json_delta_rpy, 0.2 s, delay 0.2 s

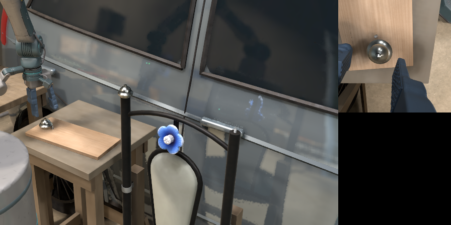R 615 80 826, -2 0 -100, -77 64 1, 59. Base. Camera -802 -616 1623, 88 14 -46, 17 -99 3

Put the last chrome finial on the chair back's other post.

{"arm": {"position": {"x": 0.2, "y": 0.0, "z": -2.7}}}
